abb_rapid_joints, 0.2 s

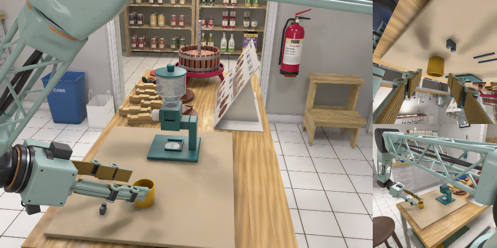R joints -2 78 62 -31 94 -23, 786 -144 86, -67 -55 -50, 63 -78 0, 75. Torso joints 257. Camera 597 487 569, 8 -89 -45, -100 -9 1
MoveAbsJ [-2.4,77.6,61.8,-31.4,94.4,-23.0], vmax, fine, tool0;
g_MoveTo 75.2;
Set_torso [257.3];

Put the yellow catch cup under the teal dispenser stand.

MoveAbsJ [-2.0,78.4,62.7,-31.6,92.6,-22.3], vmax, fine, tool0;
